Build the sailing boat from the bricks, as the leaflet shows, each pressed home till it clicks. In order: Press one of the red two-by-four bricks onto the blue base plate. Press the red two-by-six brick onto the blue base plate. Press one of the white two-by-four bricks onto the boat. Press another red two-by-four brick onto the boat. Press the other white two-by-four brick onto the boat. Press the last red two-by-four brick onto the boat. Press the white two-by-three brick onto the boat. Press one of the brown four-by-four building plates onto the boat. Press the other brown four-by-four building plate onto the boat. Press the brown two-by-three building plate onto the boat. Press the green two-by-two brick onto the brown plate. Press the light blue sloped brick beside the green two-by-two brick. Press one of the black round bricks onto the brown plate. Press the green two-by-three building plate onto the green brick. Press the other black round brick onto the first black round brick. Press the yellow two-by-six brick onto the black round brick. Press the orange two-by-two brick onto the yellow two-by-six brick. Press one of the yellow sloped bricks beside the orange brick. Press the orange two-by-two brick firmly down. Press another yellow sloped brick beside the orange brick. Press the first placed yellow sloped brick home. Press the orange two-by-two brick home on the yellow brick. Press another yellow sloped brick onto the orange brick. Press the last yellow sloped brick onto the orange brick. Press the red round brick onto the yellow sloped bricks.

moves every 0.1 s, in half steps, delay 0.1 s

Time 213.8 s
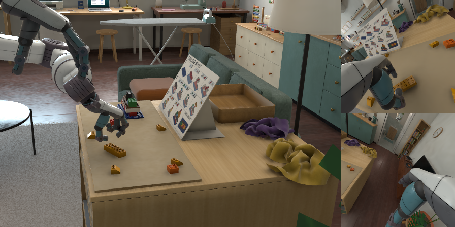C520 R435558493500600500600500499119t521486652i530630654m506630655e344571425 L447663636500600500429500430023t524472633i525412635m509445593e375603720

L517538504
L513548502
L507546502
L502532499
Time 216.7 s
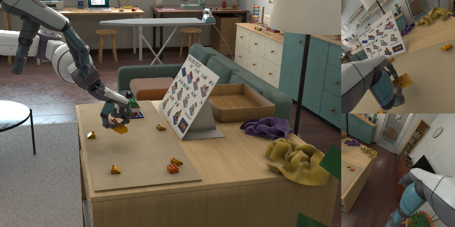C520 R435558493500600500600500499119t521486652i530630654m506630655e344571425 L450653658500600500423500436013t525466634i527420635m509445579e361593735

L504464635498516501500e398460571
L502486636500516500500e397470561
L504496635499516498500e400472553
L504498635499516498500e406470545
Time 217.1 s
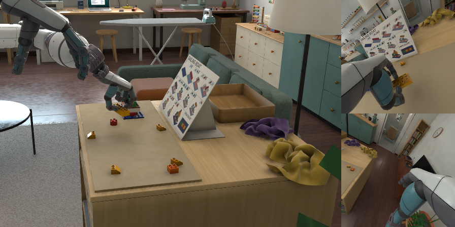C520 R435558493500600500600500499119t521486652i530630654m506630655e344571425 L451648685500600500416500446013t525466634i527420635m509445579e341586747

L501502635499516498500
L502500636499516498500
L504498635499516498500
L504500635499516498500
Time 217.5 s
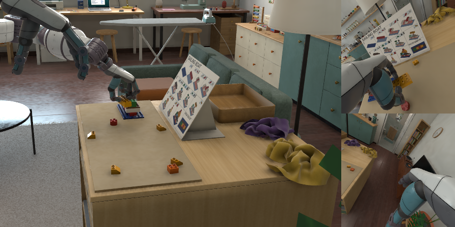C520 R435558493500600500600500499119t521486652i530630654m506630655e344571425 L452648711500600499410500455013t525466634i527420635m509445579e325582754

L504502635502516499500
L503500633502516499500
L503500631499516498500
L502500621499514498500
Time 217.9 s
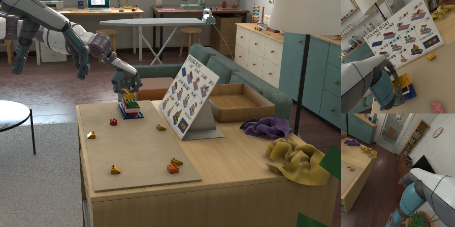C520 R435558493500600500600500499119t521486652i530630654m506630655e344571425 L452648738500600500406500466013t525466634i527420635m509445579e315579756

L502500599499512498500
L501500568502508499500
L500500540502504499500
L500500516
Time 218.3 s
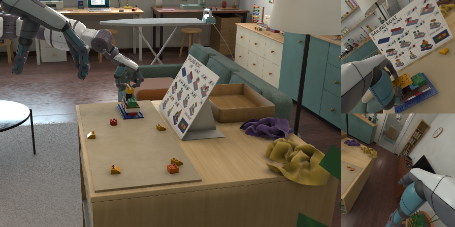C520 R435558493500600500600500499119t521486652i530630654m506630655e344571425 L453648753500600499404500472013t525466634i527420635m509445579e313579756

hold
hold
hold
hold
L501504502498502504500
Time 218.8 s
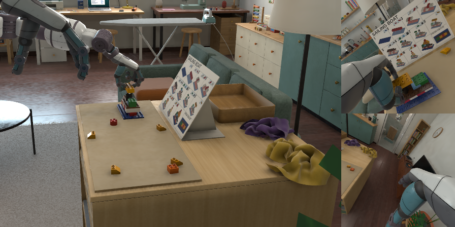C520 R435558493500600500600500499119t521486652i530630654m506630655e344571425 L453648754501600500404501472013t525466634i527420635m509445579e313579757

L503508503497502508500
L503512503497502508500
L501514502497500505500
L500512500
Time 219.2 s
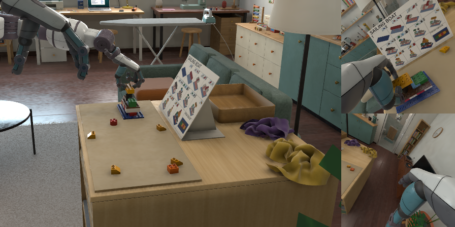C520 R435558493500600500600500499119t521486652i530630654m506630655e344571425 L453650754496600498404496473013t525466634i527420635m509445579e315580756

L500508500
hold
L500504500
hold
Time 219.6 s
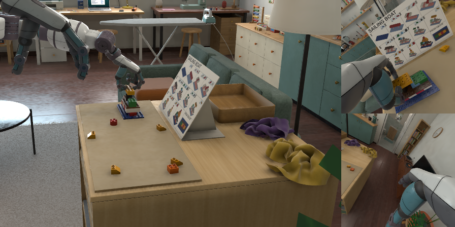C520 R435558492500600500600500499119t521486652i530630654m506630655e344571425 L453651754496600497404495473013t525466634i527420635m509445579e316580756

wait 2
L497502500498500501500
L494502500
L497502500
L500500497e503492500
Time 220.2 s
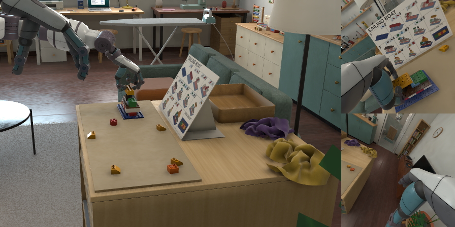C520 R435558493500600500600500499119t521486652i530630654m506630655e344571425 L453651754496600497404495473013t525466634i527420635m509445579e315580756

L502502499
L500500500
L500500503
L500500506
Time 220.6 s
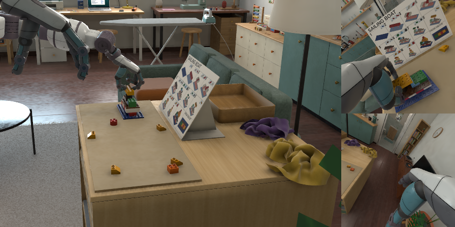C520 R435558493500600500600500499119t521486652i530630654m506630655e344571425 L453651754495600497404495473013t525466634i527420635m509445579e316579756

L501502504
L503502500
L502502499
hold
L499504498
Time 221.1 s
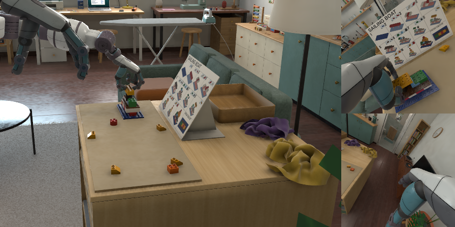C520 R435558493500600500600500499119t521486652i530630654m506630655e344571425 L453651754495600497404495473013t525466634i527420635m509445579e316579756

L499508498
L498514501
L498518501
L498522501
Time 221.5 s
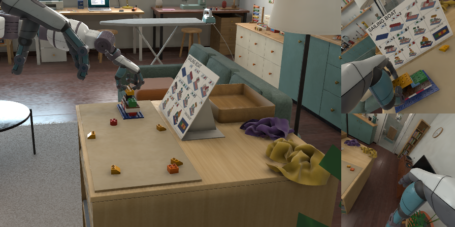C520 R434558492500600500600500499119t521486652i530630654m506630655e344571425 L453652754496600497404495473013t525466633i527420635m509445579e316579756

L498524501
hold
L497520503500500503500
L498514501
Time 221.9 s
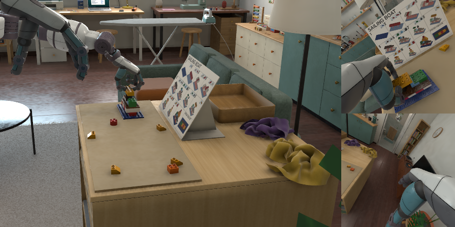C520 R434558492500600500600500499119t521486652i530630654m506630655e344571425 L453652754496600496404495473013t525466633i527420635m509445579e316579756

L500510500
L500508500t501485494i501514495m500499499
hold
hold
hold
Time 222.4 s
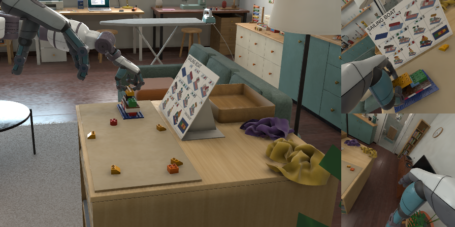C520 R435558492500600500600500499119t521486652i530630654m506630655e344571425 L453652754495600496404494473014t524466633i526420635m509444578e316579756

L498506501t501492497i501508497
Lt500501500i500501500
L500504500i500499500
L500502500t500501500
L500498500t500501500i500499500
L500490500t500502500i500499500
L502476499t500506501i499495500m500500501
L503464492t500505500i499493499m500501506
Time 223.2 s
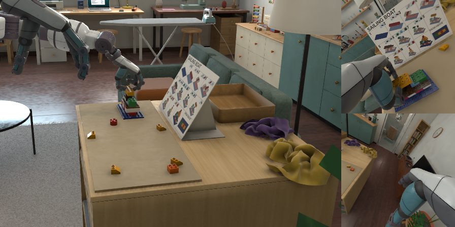C520 R435558493500600500600500499119t521486652i530630654m506630655e344571425 L453651754495600496404494473017t524468633i526418635m509444578e316579756

L507462475t500503500i499495500m500502509
L514470453m500502509
L526482421500498500500t500499500m500500507
L535492397502498499500m500500505
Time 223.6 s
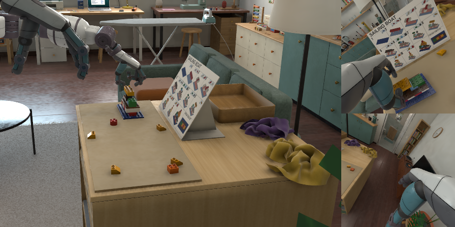C520 R434558493500600500600500499119t521486652i530630654m506630655e344571425 L454644748495600496404494473023t524472633i525411635m509446588e318579755

L541500379502498499500
L541502374m500500502e559510483
L542500372502498499500e568510478
L542498372e573512474
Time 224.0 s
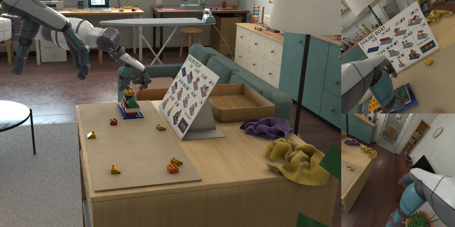C520 R435558493500600500600500499119t521486652i530630654m506630655e344571425 L462644724496600497404495472022t524472633i525411635m509446592e330581752

L541500371e577516470
L541502371500498500500e580516464
L542502372e582516460
L542500372502498499500e587514453
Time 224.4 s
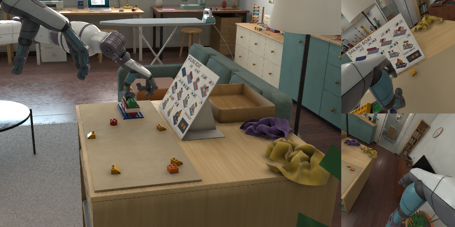C520 R435558493500600500600500499119t521486652i530630654m506630655e344571425 L470644699497600497405496470022t524472633i525411635m509446593e346584745

L541504371502498499500e586518449
L543498370e586516443
L541498371500498497500e586514438
L541502371502498499500e587514432
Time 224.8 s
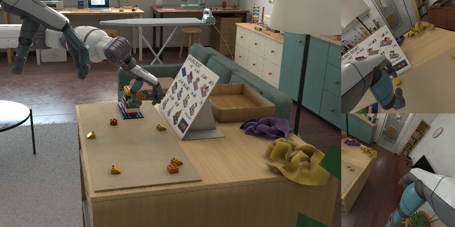C520 R435558493500600500600500499119t521486652i530630654m506630655e344571425 L479644673497600498405497469022t524472633i525412635m509446593e363587734

L542500372502498499500e586512425
L542500372502498499500e583512419
L541500371e581508416
L540504372502498499500e578510410
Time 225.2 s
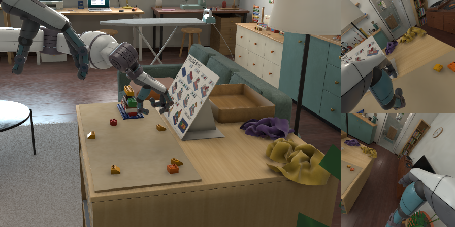C520 R435558493500600500600500499119t521486652i530630654m506630655e344571425 L487644648498600499406498467022t524472633i525412635m509446593e380590718

L541514371e574514403
L541524371502498496500e568518398
L540550372e562526395
L538568379e554534394
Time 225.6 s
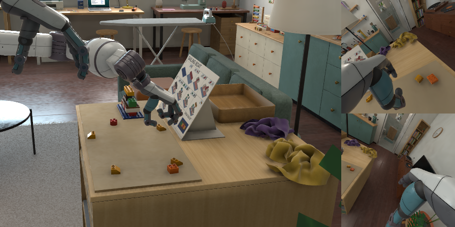C520 R435558493500600500600500499119t521486652i530630654m506630655e344571425 L495647622499600499406499466022t524472633i525412635m509446593e394593698

L532576397502498499500e540538403
L526566421e528534420
L516546451e515524450
L509526476e506514476
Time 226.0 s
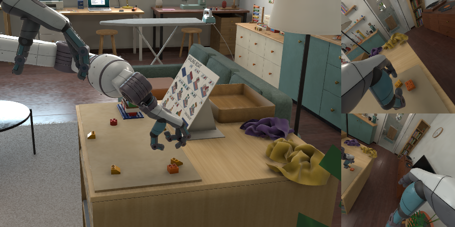C520 R435558492500600500600500499119t521486652i530630654m506630655e344571425 L501660602499600500406499465022t524472633i525412635m509446593e401599681

L502510493
hold
hold
hold
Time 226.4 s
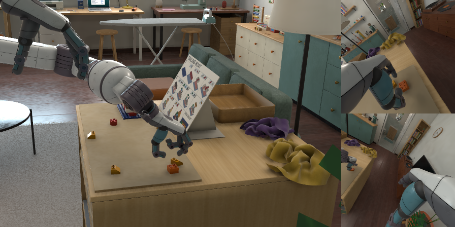C520 R435558493500600500600500499119t521486652i530630654m506630655e344571425 L502662601499600500406499465022t524472633i525412635m509446593e401600680

hold
L501504502
L503512500
L507526499500502497500
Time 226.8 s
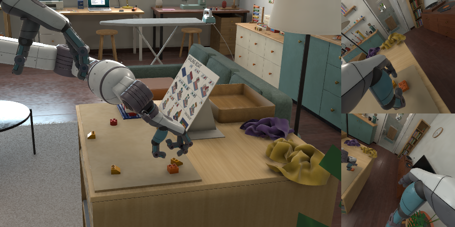C520 R435558493500600500600500499119t521486652i530630654m506630655e344571425 L502663601499600500406499465022t524472633i525412635m509446593e401600680

L511538498
L510546499
L504544499
L500534500e497510497
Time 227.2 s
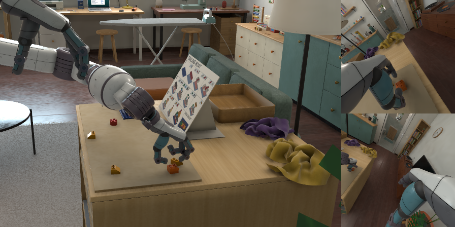C520 R435558493500600500600500499119t521486652i530630654m506630655e344571425 L504671600500600500406500466022t524472633i525412635m509446593e401605678

L500518500
hold
hold
L500500500
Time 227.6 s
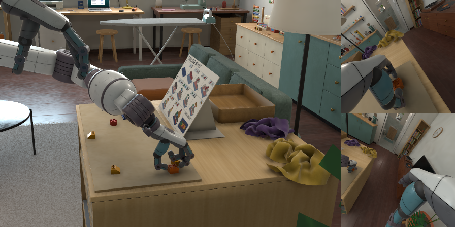C520 R435558493500600500600500499119t521486652i530630654m506630655e344571425 L504674600501600500406501466022t524472633i525412635m509446593e401605678

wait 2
Lt500497500i501504500
Lt500493500i501507500
Lt500490500i501510500
Lt500491500i501505500
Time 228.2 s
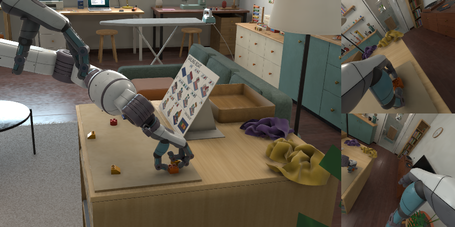C520 R435558493500600500600500499119t521486652i530630654m506630655e344571425 L504674600501600500406501466015t524467633i526417635m509446593e401605678

Lt500499500i500501500
Lt501501498i501504498m500500499
Lt500503498m500500497
L500502500t500499499i501506498
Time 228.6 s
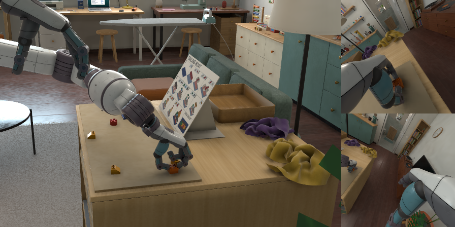C520 R435558493500600500600500499119t521486652i530630654m506630655e344571425 L504674600501600500406501466013t524466633i526419635m509446592e401605678

L500498500i500504499m500500497
L500492500
L498476501t500497499
L498452504m500500499
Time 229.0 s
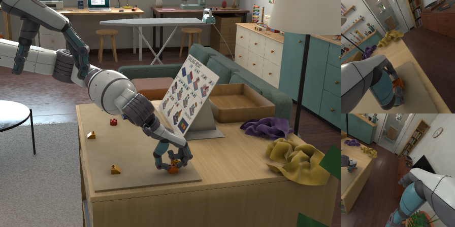C520 R435558493500600500600500499119t521486652i530630654m506630655e344571425 L504673600501600500406501466013t524467634i526420635m509446589e401605678

L495426515t500495498i501506498
L489410533e494454542
L479406564t500494498i501507498m500500498e483450568
L471404592498502501500e468450591
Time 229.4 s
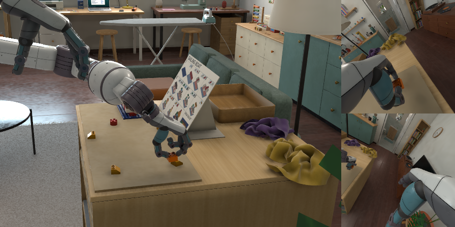C520 R435558492500600500600500499119t521486652i530630654m506630655e344571425 L502658605501600500406501466013t524466634i526420636m509446588e399597686

L461424614t501493497i502508497m500500498e453460607
L458444625
L456472629500502503500t501491496i501509496m500500498
L457486630e427488601
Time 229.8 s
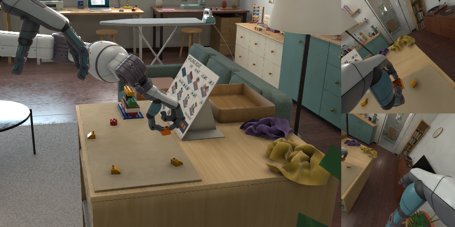C520 R435558493500600500600500499119t521486652i530630654m506630655e344571425 L494644627502600500406501467013t524466634i527421636m509446586e388591708

L456496629e423488597
L456500629500502500500t501490496i502511496m500500499e419488592
L456504629e415494585
L457502630t501489495i502512495m500500498e413488579
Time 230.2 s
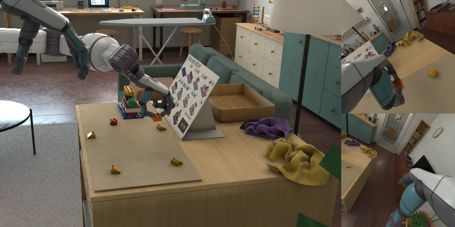C520 R435558493500600500600500499119t521486652i530630654m506630655e344571425 L486643652502600500405502468013t525466634i526421636m509446584e372589726

L456500629498502501500e413484574
L456502629t501487495i502512494m500499498
L455500627
L456498629t501486494i503514493
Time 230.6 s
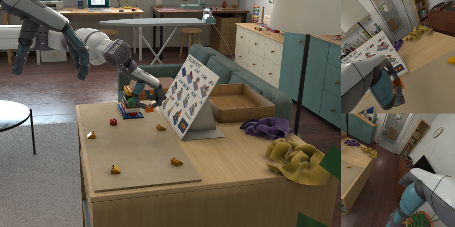C520 R435558493500600500600500499119t521486652i530630654m506630655e344571425 L477644678502600499405501469013t525466634i526421636m509445582e354587740

L456498629500502500500e409482551
L456502629e412478545
L458500628t501485493i502515492m500500498e417478538
L456502629498502501500e420484533
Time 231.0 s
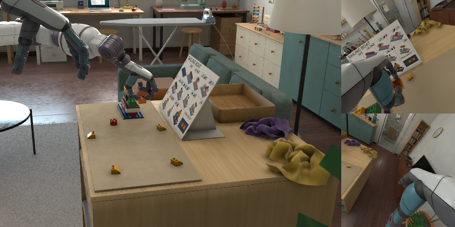C520 R435558493500600500600500499119t521486652i530630654m506630655e344571425 L469643704502600500405502470013t524466634i527421636m509445581e336583750

L458498628e422482529
L456500629e422480526
L456502626
L456500626500500500500
